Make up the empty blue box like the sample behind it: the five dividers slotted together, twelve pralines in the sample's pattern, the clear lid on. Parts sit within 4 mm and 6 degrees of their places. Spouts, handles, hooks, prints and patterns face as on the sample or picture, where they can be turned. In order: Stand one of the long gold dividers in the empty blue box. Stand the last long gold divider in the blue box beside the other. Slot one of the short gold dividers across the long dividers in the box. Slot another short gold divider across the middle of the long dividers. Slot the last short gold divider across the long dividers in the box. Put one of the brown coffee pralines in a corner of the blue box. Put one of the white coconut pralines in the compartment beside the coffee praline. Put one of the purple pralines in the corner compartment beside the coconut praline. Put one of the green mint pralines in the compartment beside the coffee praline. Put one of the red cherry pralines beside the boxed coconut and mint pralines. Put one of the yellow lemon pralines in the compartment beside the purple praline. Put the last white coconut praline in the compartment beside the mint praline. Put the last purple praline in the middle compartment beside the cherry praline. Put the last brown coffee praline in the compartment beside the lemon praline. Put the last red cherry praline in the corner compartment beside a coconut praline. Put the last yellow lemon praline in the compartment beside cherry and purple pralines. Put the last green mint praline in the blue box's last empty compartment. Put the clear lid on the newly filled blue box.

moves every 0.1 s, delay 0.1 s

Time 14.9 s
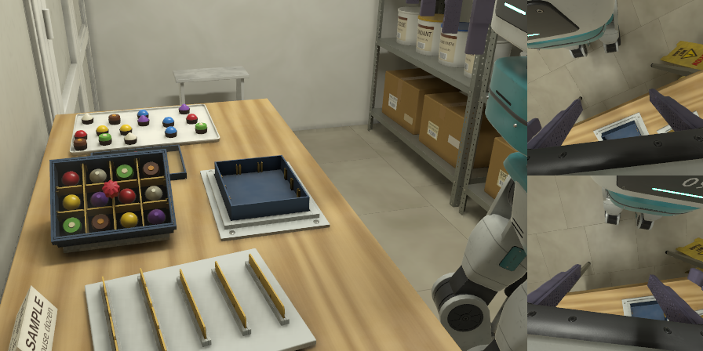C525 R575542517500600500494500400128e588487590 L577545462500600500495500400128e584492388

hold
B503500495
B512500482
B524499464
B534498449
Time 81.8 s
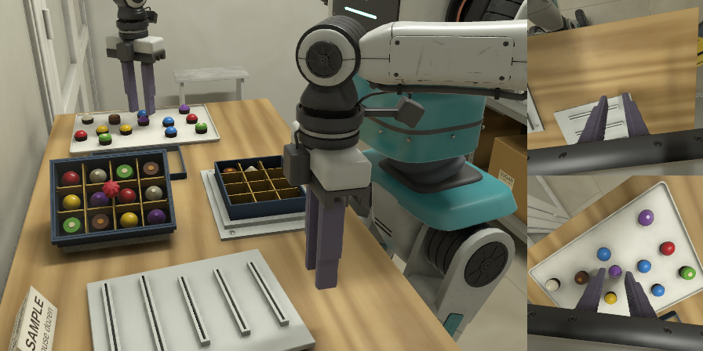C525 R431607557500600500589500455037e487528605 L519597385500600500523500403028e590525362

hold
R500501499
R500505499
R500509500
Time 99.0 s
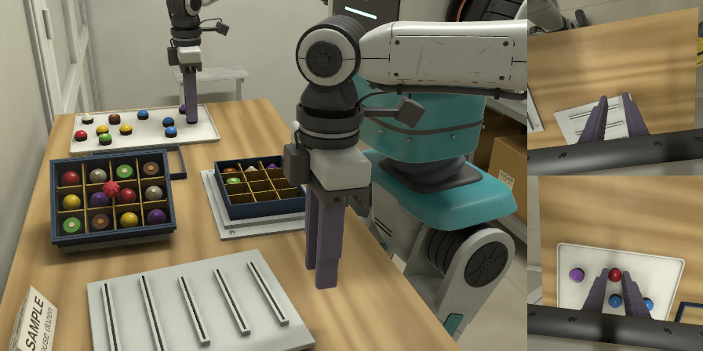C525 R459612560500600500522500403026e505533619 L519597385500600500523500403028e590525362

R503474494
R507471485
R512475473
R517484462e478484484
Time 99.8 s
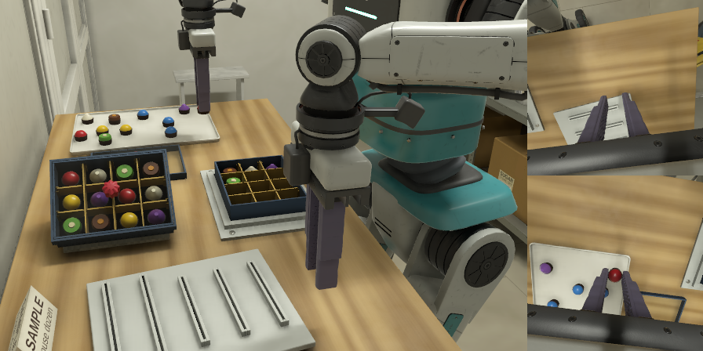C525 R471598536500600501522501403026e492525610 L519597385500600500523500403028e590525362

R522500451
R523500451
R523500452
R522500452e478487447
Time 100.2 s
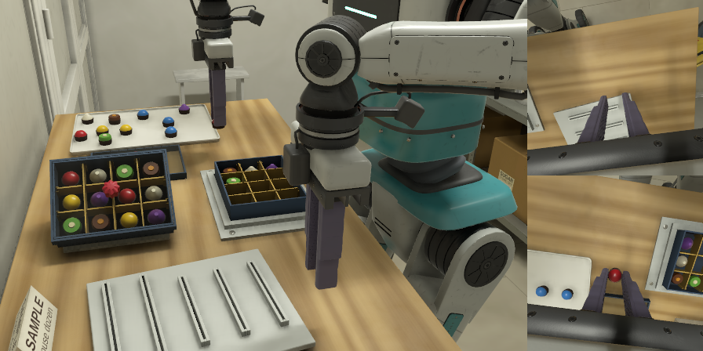C525 R481598512500600501522501403026e475518585 L519597385500600500523500403028e590524362

R522500451
R522500451
R522500451
R522501452
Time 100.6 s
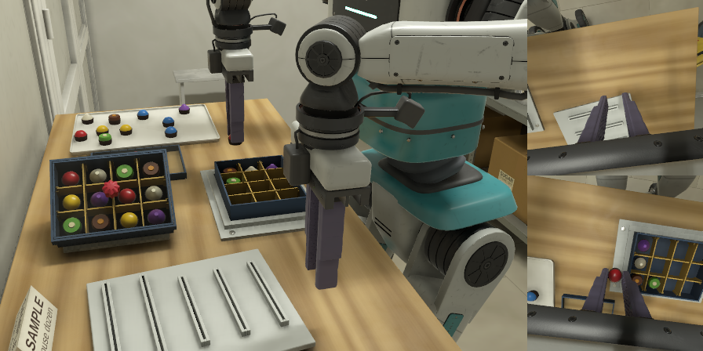C525 R491598491500600501522501403026e468515560 L519597385500600500523500403028e590524362

R521504454e500497446
R517510463e502502456
R511514475
R505517488
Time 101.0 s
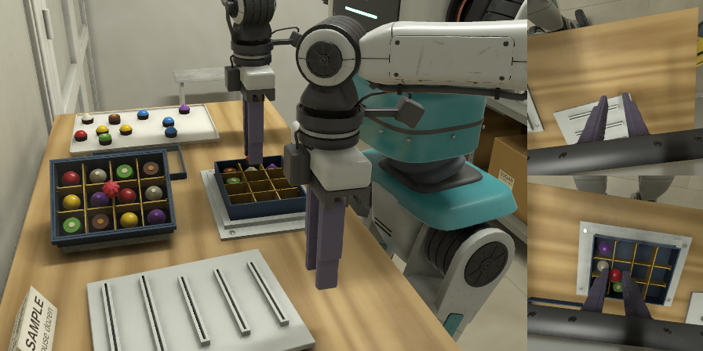C525 R498601475500600501522501403026e468515543 L519597385500600500523500403028e590524362

R501516497
R499510500
hold
hold
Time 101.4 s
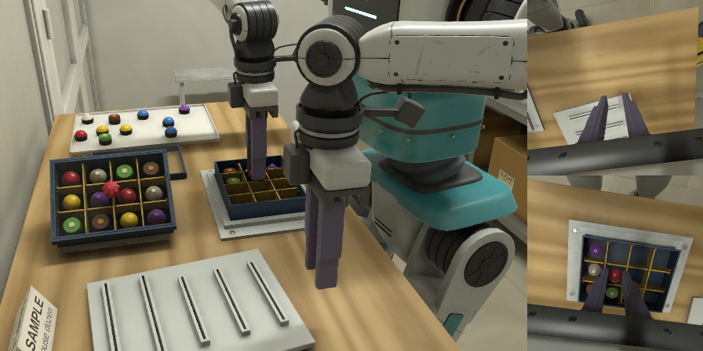C525 R499607473500600500522500403026e468519539 L519597385500600500523500403028e590525362

R500500501
R500500501500500500511
R500500500
hold
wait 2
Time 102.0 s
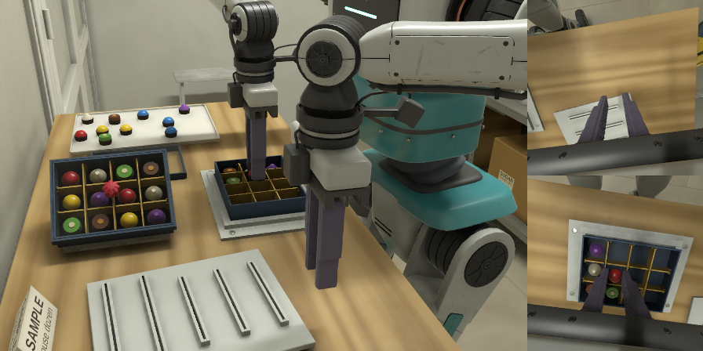C525 R499607474500600500522500403026e468519539 L519597385500600500523500403028e590525362

hold
hold
hold
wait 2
R499498501
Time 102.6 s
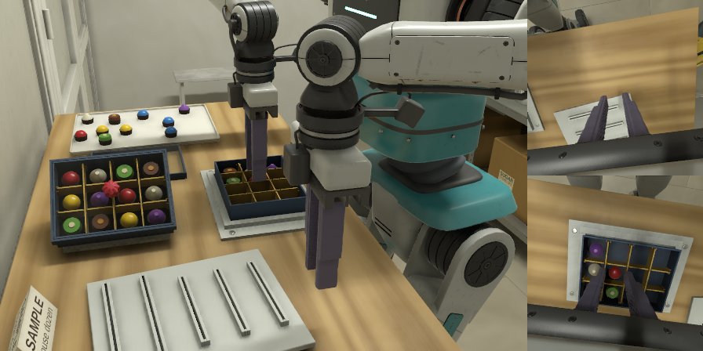C525 R499607474500600500522500403037e468519539 L519597385500600500523500403028e590525362

R496490504
R491483509
R478484520
R466490531
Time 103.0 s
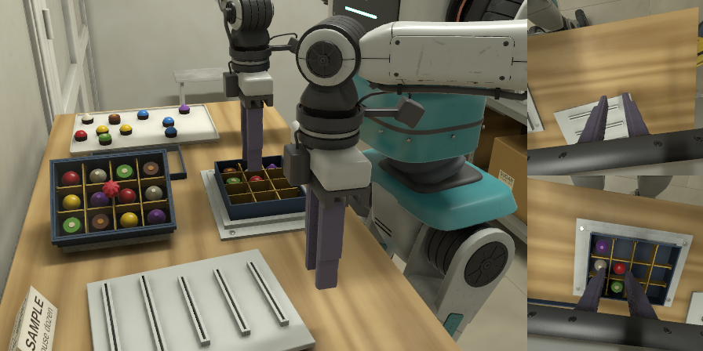C525 R494601478500600500522500403037e467516547 L519597385500600500523500403028e590525362

R460496536e501499548
R459499537
R460500537
R460501537
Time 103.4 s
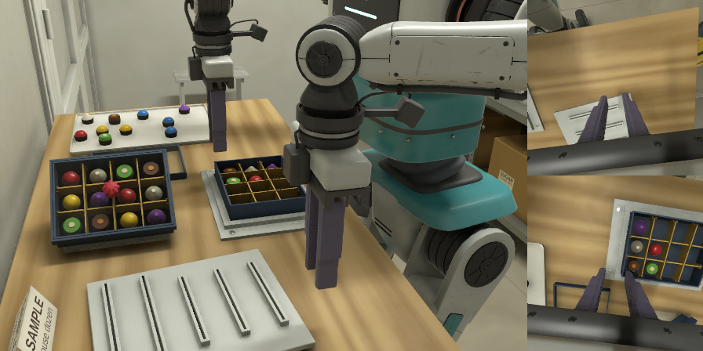C525 R476600494501600499522499403037e469517568 L519597385500600500523500403028e590525362

R459501537
R459500537e511503533
R460499537
R460499536
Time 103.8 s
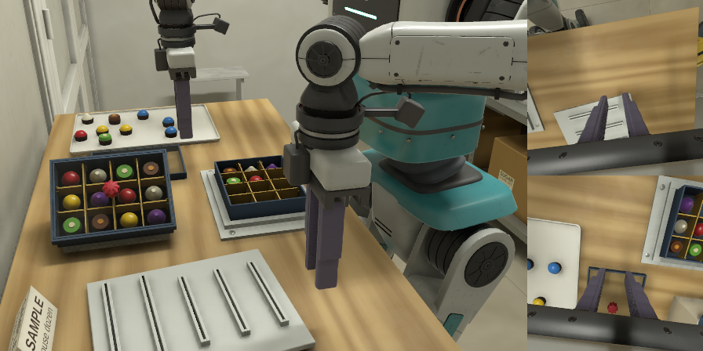C525 R459600511501600499522499403037e474520584 L519597385500600500523500403028e590525362

R459500536
R459501537
R460500537e507502513
R460501536
